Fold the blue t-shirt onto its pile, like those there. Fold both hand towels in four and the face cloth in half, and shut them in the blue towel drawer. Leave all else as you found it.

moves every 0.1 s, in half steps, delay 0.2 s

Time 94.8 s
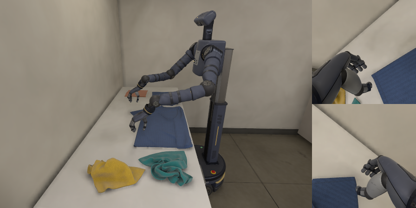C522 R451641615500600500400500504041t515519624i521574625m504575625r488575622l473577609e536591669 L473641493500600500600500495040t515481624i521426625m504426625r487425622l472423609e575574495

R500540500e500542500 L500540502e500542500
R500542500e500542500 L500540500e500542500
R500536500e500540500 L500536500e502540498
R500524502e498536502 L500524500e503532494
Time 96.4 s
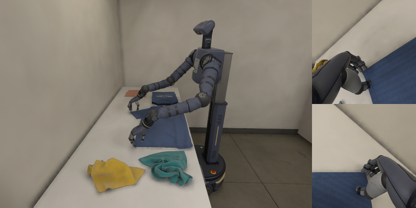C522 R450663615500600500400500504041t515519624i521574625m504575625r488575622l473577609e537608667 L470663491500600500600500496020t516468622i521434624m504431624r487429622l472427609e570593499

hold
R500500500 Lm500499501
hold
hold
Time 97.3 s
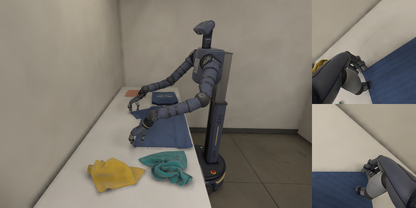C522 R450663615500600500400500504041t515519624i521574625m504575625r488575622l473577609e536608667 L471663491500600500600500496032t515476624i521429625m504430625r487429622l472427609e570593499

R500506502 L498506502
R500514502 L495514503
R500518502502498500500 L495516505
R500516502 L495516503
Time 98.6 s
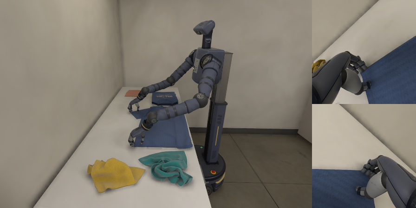C522 R450666616500600500400500504041t515519624i521574625m504575625r488575622l473577609e537608666 L470666492500600500600500496032t515476624i521429625m504430625r487429622l472427609e568595501

R500510500 L500508500
R502512500 L500510500
Rm500500501 Lt500501501
L500512500
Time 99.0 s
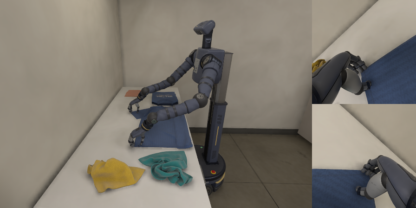C522 R450667616500600500400500504040t515519624i521574625m504575625r488575622l473577609e537608666 L470667492500600500600500496032t515476624i521429625m504430625r487429622l472427609e568595502

hold
Lm500499500
R500514500t500499500
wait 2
Rt500504500i500496500m500495500r500496500l500496500 Lt500496500i500503500m500504500r500505500l500504500
Rr500495500l500495500 L502514500t500495500i500504500m500505500l500505500
Rt500505500i500496500m500495500r500495500l500495500 L504514499m500505500r500505500l500505500
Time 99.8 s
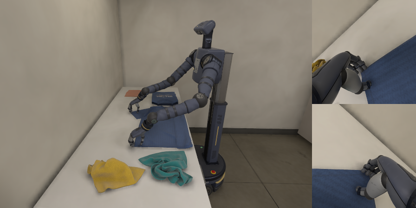C522 R450667616499600500400499504040t515519624i521574625m504574625r488575622l473577609e537608666 L470667492500600500600500496032t515476624i521429625m504429625r487429622l472427609e568595502

R500512502t500504500i500496500m500495500r500495500l500495500 L506512499t501494500i500504500m500505500r500505500l500505500
Rt500504500i500496500m500495500r500495500l500495500 L506514499i500504500m500505500r500505500l500505500
R500514502t500504500i500496500m500495500r500495500l500495500 L506514499t500495500i500504500m500505500r500505500l500505500
Rt500505500i500496500m500495500r500495500l500495500 L506514499t500495500i500504500m500505500r500506500l500505500
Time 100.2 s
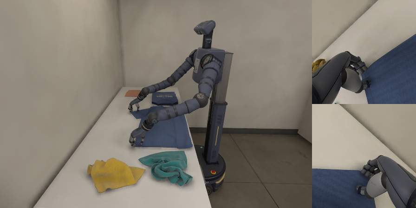C522 R450667615499600500400499504031t515522624i521569625m504568625r488568622l472570609e537608666 L471667492500600500600500496021t515471625i521434625m504436625r487436622l472434609e569595501

Rt500505500i500496500m500495500r500495500l500495500 L506514499t500495500i500504500m500505500r500506500l500505500
Rt500506500i500496500m500495500r500495500l500495500 L506512499t500495500i500504500m500505500r500506500l500505500
Rt501506500i500496500m500495500r500495500l500495500 L506514499t500495500i500505500m500505500r500506500l500506500
Rt501506499i500496500m500495500r500495500l500495500 L506514499t500495500i500505500m500505500r500506500l500506500
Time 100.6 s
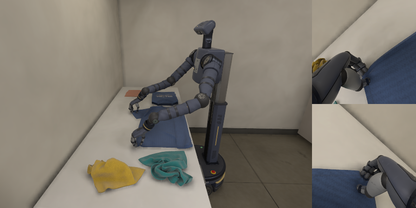C522 R451667615499600500400499504023t514525625i521564625m504561625r488562622l472563609e537608666 L472667492500600500600500496011t515466624i521439625m504442625r487444622l472440609e570595501

Rt501507499i500496500m500495500r500495500l500495500 L506514499t500495500i500505500m500505500r500506500l501506500
R498512502i500496500m500495500r500495500l500495500 L506514499t500495500i500505500m500506500r500505500l501506500
Rt500505500i500496500m500495500r500495500l500495500 Lt500494500i500506500m500506500
R500512502t500504500i500496500m500495500r500495500l500495500 Lt500494500i500507499m500502499
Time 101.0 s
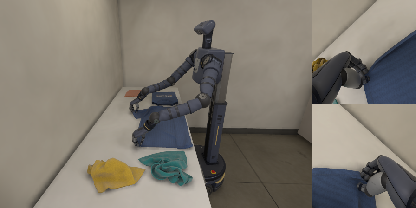C522 R451667615500600500400500504013t515530624i521559625m504556625r488556622l472558609e537608666 L473667492499600500600501496002t515462625i521443626m504446626r487450622l472446609e571595500

Rt500505500i501497500m500495500r500495500l501495500 Lt500497499i500509498
Rt500506500i501496500m500495500r500495500l501496500 Lt501487495m501506497
Rt500506500 L502514500t503471487i498517493m501512495
Rt500507499i500496500 Lt505456475i497524487m502516492
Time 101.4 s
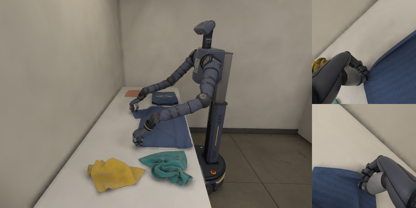C522 R450667615499600500400499504004t515533625i521554625m504550625r488549622l472551609e537608666 L473666492499600500600501496000t515461626i522446627m503447626r487453622l473451609e572595500

R499514504t500502499i500496500 Lt506453470i497527485m502516491
Lt507453471i497527486
Rt501505499i500499500
Rt502522493i499492496m501495497
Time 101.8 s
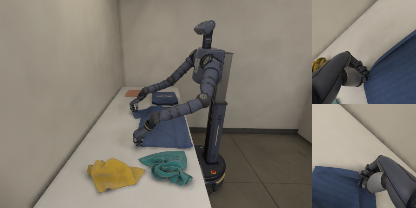C522 R450666615499600500400499504000t515535625i522550626m504548626r488547622l473549609e537608666 L473666492499600500600501496000t515459625i521446626m503449626r487453622l473451609e572595500

Rt505538483i498484492m501491495
Rt507547472i497477487m501487492
Rt507545473
hold
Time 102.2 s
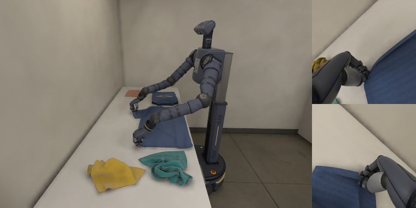C522 R451667615499600500400499504000t514537625i521551626m504548625r488547622l473549609e537608666 L473666491499600500600501496000t516458625i522446627m504449626r487453622l473451609e572595500

hold
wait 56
R500500502e496498509 L502508500
R502486502500502502500e492496521 L502502500500502500500
R502472500501500504500e495496524 L502496500500502502500
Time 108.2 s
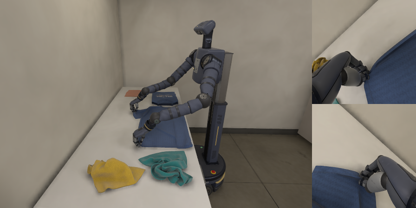C522 R451666615499600500400499504000t515538624i521551626m505549626r488547622l473549609e537608667 L473666491499600500600501496000t516458625i522446627m504449626r487453622l473451609e572595499

R506462499501500504500 L506490501499502504500
R511458498499500506500 L508486500501500506500
R514460501499500506500 L506482499501500506500
R516460501501500506500 L506482499501500506500
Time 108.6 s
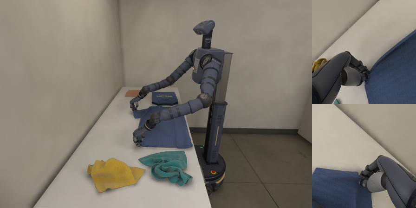C522 R451660615496600501400496504000t515538624i521551626m505549626r488547622l473549609e536608671 L474665492497600500600503495000t516457625i522445627m504451625r487453622l473451609e575594498

R518456500501500506500 L508482500500500508500
R525456499501500506500 L510482500500500508500
R529456498501500506500 L513480498500500508500m501513493
R535456499500500508500 L515480499501500506500
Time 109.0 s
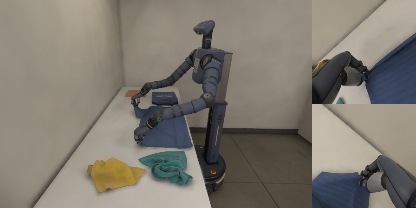C522 R455651615491600501400491504000t515538624i521551626m505549626r488547622l473549609e538610675 L475661491492600500600508495000t516457625i522445627m504452625r487453622l473451609e580592495

R539456499500500508500e510508522 L515482499500500508500
R543460498501500506500 L516484501500500508500
R547460499500500508500 L518482500500500508500i496529485
R554462496500500508500 L520482500500500508500
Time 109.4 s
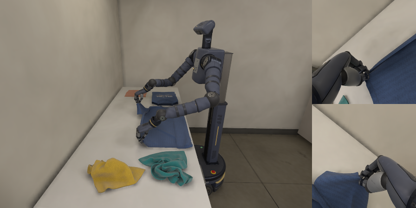C522 R461642615486599501401486504000t515538624i521551626m505549626r488547622l473549609e540612678 L478657491487599501599513495000t516457625i522445627m504452625r487453622l473451609e584590493

R558466497500500508500 L525484499500500508500
R560470497500500508500 L525486499500500508500
R564474498500500508500e518512514 L525488499500500508500
R566478497500500508500 L527490499500500510500
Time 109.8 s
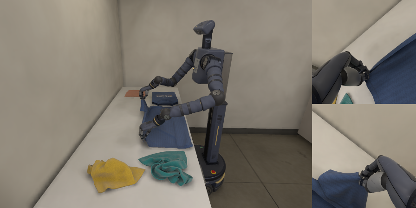C522 R474633614479598501402479504000t515539624i521551626m505549626r488547622l473549609e545615682 L482653491480598501598520496000t517457625i522445627m504452625r487453622l473451609e592585489

R568484497502500509500 L527490499500500510500
R570488497502500509500 L528494501502500509500
R570492497500500508500 L527496499502500509500
R570500497500500508500e527516507 L527498499500500508500
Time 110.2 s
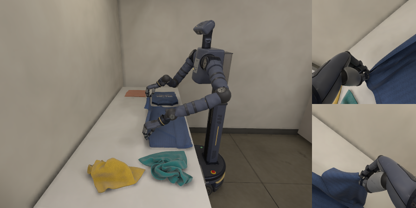C522 R488629614472596501404472504000t515539624i521551626m505549626r488547622l473549609e550619684 L488651491473596501596527496000t517457625i522445627m504452625r487453622l473451609e598580486

R570506497500500508500e529516506 L526500501500500508500
R568510497500500508500e542522502 L526502501500500508500
R566514497500500508500 L527502499500500510500
R564518496501500506500 L525506499500500510500
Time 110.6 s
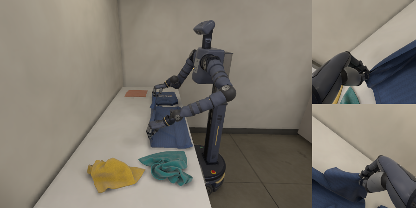C522 R503629613466594501406466504000t515539624i521551626m505549626r488547622l473549609e558623686 L493651491467594502594533496000t517457624i522445627m504452625r487453622l473451609e604578485

R560522497501500506500 L522508500500500508500
R553526498500500508500 L520510500500500508500
R551530500500500508500 L520510500500500508500
R547532499500500508500 L519512498501500506500
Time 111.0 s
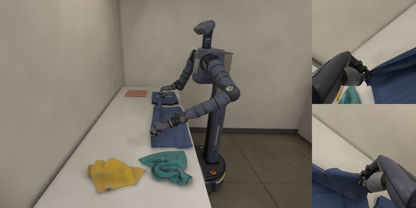C522 R516633613460592502408460504000t515539624i521551626m505549626r488547622l473549609e567626687 L498652490460592502592540496000t516457624i522445627m504452625r487453622l473451609e609579486

R543534498501500506500e522506511 L518512500501500506500
R537536499501500506500 L516514499501500506500
R533536498501500506500 L512514500498500508500
R529536500501500506500 L510514500498500508500
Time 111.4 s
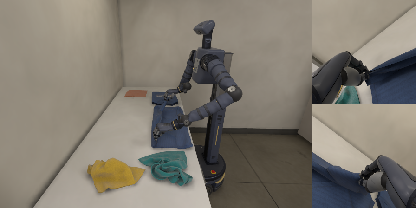C522 R525639612456590502411456504000t515539624i521551626m505548626r488547622l473549609e571628689 L502654490456590502590544496000t516457624i522445627m504452625r487453622l473451609e611580487

R527536499501500506500 L510512500501500506500
R523536498501500506500 L510514500501500504500
R518534500501500506500 L508514500501500506500
R514532501 L506514501
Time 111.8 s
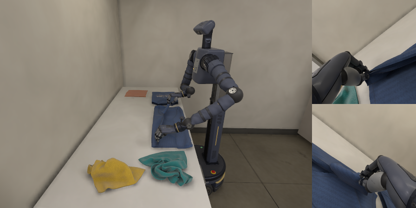C522 R532647612451587502413450503000t515539624i521551626m505548626r488547622l473549609e577629691 L504657490451587502587549496000t516457624i522445627m504452625r487453622l473451609e613582488

R512530500499500504500e504500503 L504510501499500504500
R508518500 L502506500
R502506500 L502504500500500502500
hold
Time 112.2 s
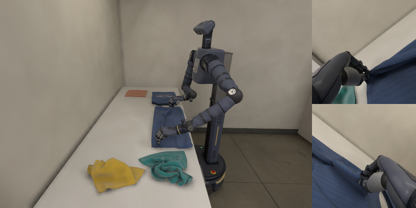C522 R535654612447585502415447503000t515539624i521551626m505548626r488547622l473549609e579629691 L505659490448585502585552496000t516457624i522445627m504452625r487453622l473451609e614584489

L500500500
hold
hold
hold
R500498500
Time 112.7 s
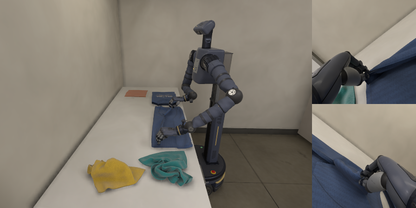C522 R535654612447585502415447504000t515539624i521551626m505548626r488547622l473549609e579629691 L505660490447585502585553496000t516457624i522445627m504452625r487453622l473451609e614584489

hold
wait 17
R504510501500500502500 L500504500500500502500
R506520501501500504500 L502508500501500504500
R508524500501498506500 L502510500501500504500
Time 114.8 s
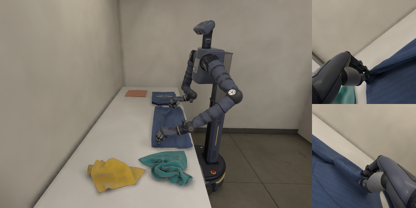C522 R535654612447585502415447504000t515539624i521551626m505548626r488547622l473549609e579629691 L505660490447585502585553496000t516457624i522445627m504452625r487453622l473451609e614584489

R508524500499498506500 L502512500501500504500
R510524502499500506500 L500512500499500506500
R508522502 L502510500499500506500
R506514499500500502500 L502506500
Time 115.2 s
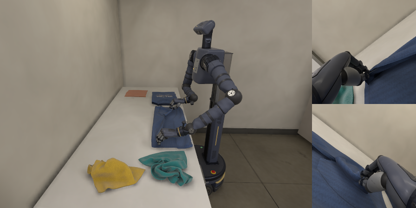C522 R536659612444583502417444503000t515539624i521551626m505548626r488547622l473549609e581629691 L505662490444583503583556497000t516457624i522445627m504452625r487453622l473451609e613586490

hold
hold
hold
hold
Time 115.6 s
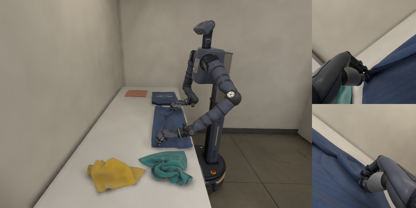C522 R537662612443582502418443503000t515539624i521551626m505548626r488547622l473549609e582630691 L506663490443582503582557496000t516457624i522445627m504452625r487453622l473451609e613587491

Rt506539477i497478488m500489493r500502500l499501500 Lt505461475i496526487m501510493r500498500l499499500
Rt503520491i499495496m499502498r499512501l499507501 Lt501482490i498510495m500497498r499489501l499493501
Rt500492500i499514500m499516500r499521501l498518501 Lt499511499i499490499m500481500r499479501l498482501
Rt500479501i499521500m498519500r499525501l500522500 Lt499525501i499482500m501474502r500477501l500475500
Rt500475501i499521499m499517499r501514499 Lt498530501i499480498m501478500r501487499l501481499
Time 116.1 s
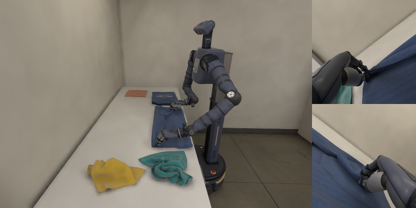C522 R537661612443582502418443503000t515541623i521556625m504554625r487558623l471557610e581630691 L506663490443582503582557496000t516455622i522443626m503447624r486443623l471443610e613587491

Rt500484501i500513500m500514500r501509499l501509499 Lt499519501i499487499m501488500r501491498
Rt500495500i500504500m500507500l501506499 Lt500506500i500496499m500496500l501496499
hold
Rt500501500i500499500 Lm500501500
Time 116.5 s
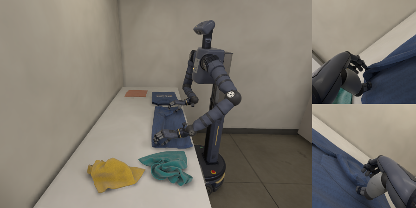C522 R537661612443582502418443503041t515519624i521576625m504573625r488573622l472573609e581630691 L506663490443582503582557496041t515481624i521424625m504425625r487428622l472424609e613587491

Ri500499500l500501500 Li500501500m500501500
hold
hold
hold
Lt500502501
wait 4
R496498499500500488500 L496500499500500488500
R493498496500500478500 L494498499500500478500t500502500
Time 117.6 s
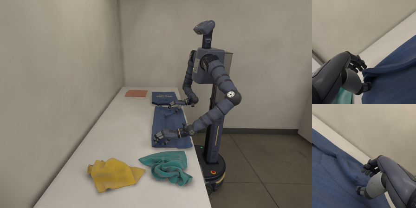C522 R537661612443582502418443503040t515519625i521574625m504574625r488575622l472577609e581630691 L506663490443582502582557496039t515480625i521426625m504426625r487425621l473423609e613587491

R491498496499500473500 L492496500499500473500t500503500
R492498498499500471500e490498498 L494496501498500471500
R494498499499502471500e488498498 L494496501498500471500t500501499
R492498498499502471500 L494498501499500473500t500499499
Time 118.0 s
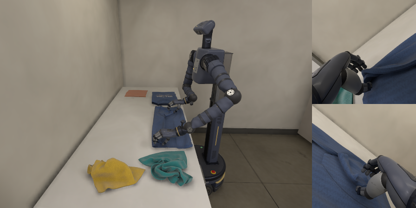C522 R536662611456590502410456503040t515519625i521574625m504574625r488575622l472577609e580629691 L505663490457590502590543496041t515482625i521426625m504426625r487425621l473423609e610582488

R491500496498500471500 L492498500499500473500
R491500496497500473500 L494498499499500471500t500499500
R492498498499500473500 L494496499499500471500
R494498499499500471500 L498496500498500471500
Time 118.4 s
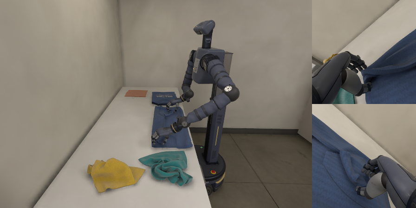C522 R535662611477597501403477504040t515519625i521574625m504574625r488575622l472577609e579629690 L504663490476597501597524496041t515481624i521426625m504426625r487425621l473423609e603575485

R509500496499500471500 L512498500498500471500
R524500494499500471500e499502485 L526502501499500471500
R530502492498500471500e501504484 L533502498500500471500
R530502494499500471500e505504485 L535502499499500471500
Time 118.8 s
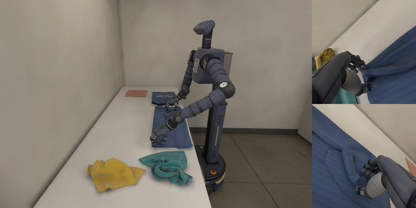C522 R536662610495600501400495504040t515519625i521574625m504574625r488575622l472577609e578630688 L505663490495600500600505496040t515481624i521426625m504426625r487425621l473423609e599572484

R535500497500500480500 L537500499500500482500
R541498498500500490500 L543500500
R545498499499500494500 L547500499
R541496500 L545496499
